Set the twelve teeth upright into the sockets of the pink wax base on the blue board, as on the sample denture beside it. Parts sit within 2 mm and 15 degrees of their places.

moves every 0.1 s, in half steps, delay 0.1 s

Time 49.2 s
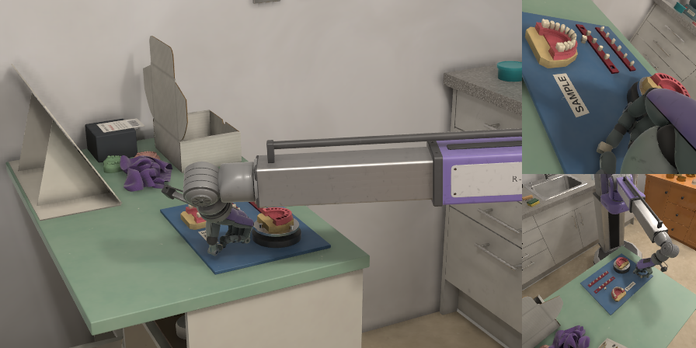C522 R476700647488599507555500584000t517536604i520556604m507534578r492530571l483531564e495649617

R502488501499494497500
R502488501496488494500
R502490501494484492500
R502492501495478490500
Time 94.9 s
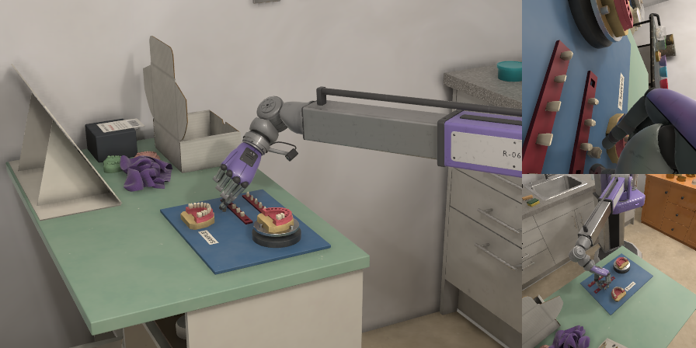C522 R476696702443582508485500401005t515530622i515565623m506536587r491531578l481532571e525651711

hold
R503500499
hold
hold
hold
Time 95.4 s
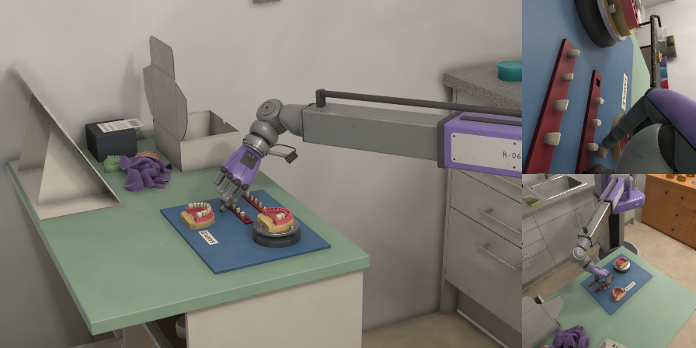C522 R476697702443582508486500401005t515530622i515565623m506536587r491531578l481532571e525652711

Rt500505500i501496500
hold
Rt500505500i501496500
Rt501506499i502496499
Rt501506499i501496499
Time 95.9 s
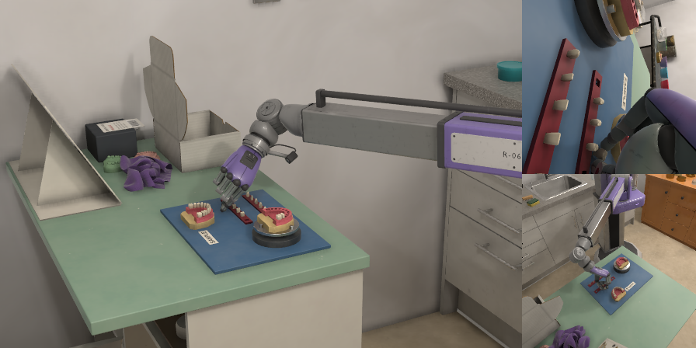C522 R476697702443582508486500401000t515536622i517561622m506536587r491531578l481532571e525652711

Rt501507499i501496499
Rt501508498i501496499
Rt501508498
Rt500508498
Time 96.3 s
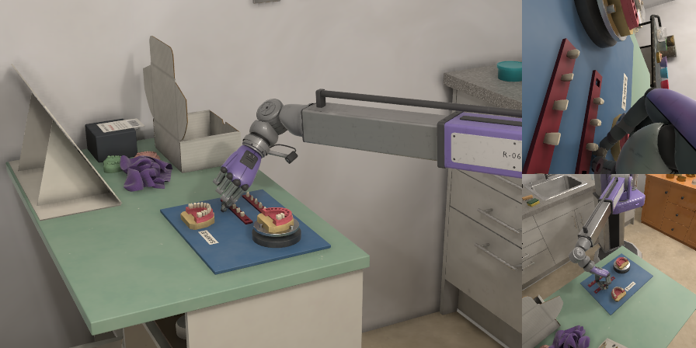C522 R476697702443582508486500401000t516539622i518561622m506536587r491531578l481532571e525652711

Rt500508498
hold
Rt499508498
hold
